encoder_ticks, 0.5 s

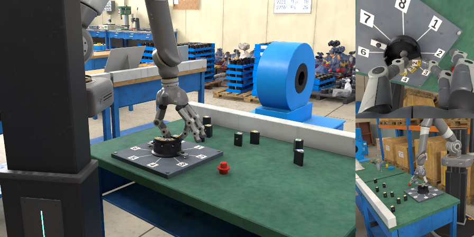R joints 43 30 1 137 -28 13 80, 321 -261 88, -1 -9 -100, -18 -98 9, 27, tips 0 -26 175, 30 95 177, 0 24 177, -30 94 176. Torso joints 836. Base. Camera -995 -504 512, 95 17 -26, 17 -98 -1
2533,2389,2058,3607,1725,2195,2960,27,0,-26,175,30,95,177,0,24,177,-30,94,176,836,0,0,2048

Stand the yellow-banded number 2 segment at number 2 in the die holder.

2524,2403,2048,3604,1725,2180,2968,12,0,-20,174,30,94,177,0,16,175,-30,94,176,836,0,0,2048
